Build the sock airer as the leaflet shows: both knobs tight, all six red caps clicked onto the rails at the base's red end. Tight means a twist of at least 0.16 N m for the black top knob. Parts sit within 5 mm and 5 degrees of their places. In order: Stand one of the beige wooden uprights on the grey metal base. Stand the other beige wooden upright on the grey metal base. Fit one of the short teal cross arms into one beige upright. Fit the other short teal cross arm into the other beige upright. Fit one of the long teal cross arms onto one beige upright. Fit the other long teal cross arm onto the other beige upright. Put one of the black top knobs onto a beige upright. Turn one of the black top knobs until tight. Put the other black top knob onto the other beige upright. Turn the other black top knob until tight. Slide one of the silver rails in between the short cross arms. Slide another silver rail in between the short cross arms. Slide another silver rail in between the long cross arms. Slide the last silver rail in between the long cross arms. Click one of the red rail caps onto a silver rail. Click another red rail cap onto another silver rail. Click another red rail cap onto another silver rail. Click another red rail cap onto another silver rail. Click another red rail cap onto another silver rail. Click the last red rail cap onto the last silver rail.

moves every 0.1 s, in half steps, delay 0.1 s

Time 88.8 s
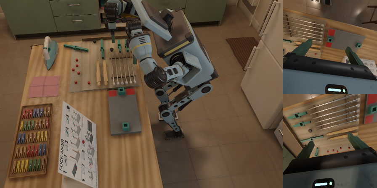C549 R456779618500600500513500401110e476759684 L493768556499600501512501401110e523750494

hold
R500494500 L500496500
R502482501e504482500 L502484501e504482500
R503466499e506466501 L502468501e508466502
R502454501499500502500e507456499 L502454501499500502500e507456503
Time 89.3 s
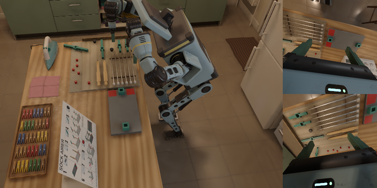C549 R456776618500600500513500401110e476757684 L494765556499600501512501401110e523749494

R500446500e509452495 L502446501e506452507
R500448500e509452495 L500446500e506454505
R500460500e508458497 L500458500e505460503
R500464500e507462499 L501464498e506464501
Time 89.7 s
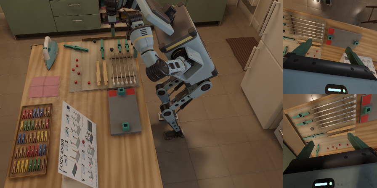C549 R457765618500600500513500401110e478747683 L494754556499600500512501401110e525739496

R500462500e505462498 L500464500e506464501
R500458500e506460496 L500460500e505460503
R500460500e507460499 L500460500e506460501
R500462500e507460499 L500460500e506460501
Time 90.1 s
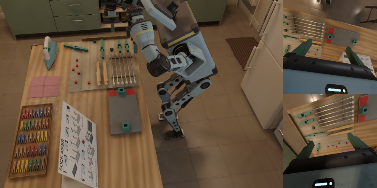C549 R457757618500600500513500401110e479738683 L494746556499600500512500401110e526731496

R498466499e507462499 L498466499e504462500
R498478499e504468500 L496478498e505466498
R498496499501500498500 L496492498501500498500
R497504501 L497502501
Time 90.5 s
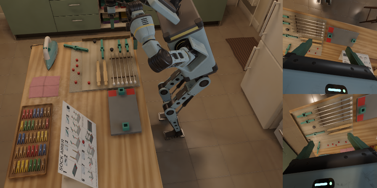C549 R457751618500600500513500401110e481730683 L494739556499600500512500401110e527722496

hold
hold
hold
R494518493495510496460e499504506 L482504516509508509500
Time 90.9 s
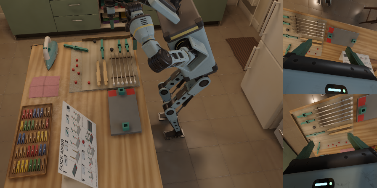C549 R456752618501600500513500401110e481731683 L493740556500600501512501401110e527722496

R487542485492522490460e498504508 L457512535518516517500
R477566478488534483460e497512512 L433522555529524527500
R472580474485544480460e492528512 L416524571539530535500
R470592471481550478460 L401514582547534546500
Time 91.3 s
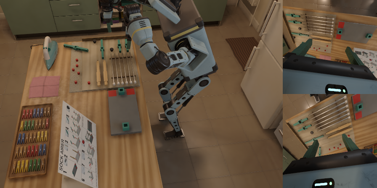C549 R453762614509599493494493400070e480732684 L483743565486597518497518402110e525726496

R469594468481550478473 L392502582551536557500
R467596467480552476500 L389486572551532566500
R465596466480552476500 L393474554551526570500
R464594468481552478500e493542506 L399460528549516575500e508574473
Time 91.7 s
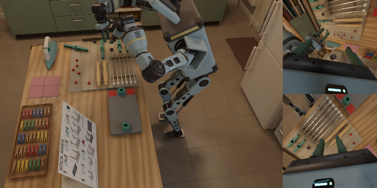C549 R446783607520594474455485412036e477744685 L460742581459572556461542418110e520739494

R464594468481552478500e493578506 L405450500545506580500e518572471
R464592468480552477500e495594502 L414446467537496583500e524570467
R464600468480552476500 L420454439531486580500e533574467
R463576470482546481500 L442456420523478574500e538562469
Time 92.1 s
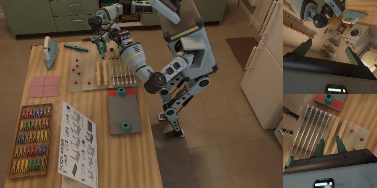C549 R439803600522586453423486438036e475761686 L440733578433521571436534431110e522755488

R471576473484542482500 L461472412515472567500e531580481
R473566477487538485500 L477478408510470560500e526596492
R475558482489532486500 L485488405506468554500
R477556483489530486500 L492496399502464549500
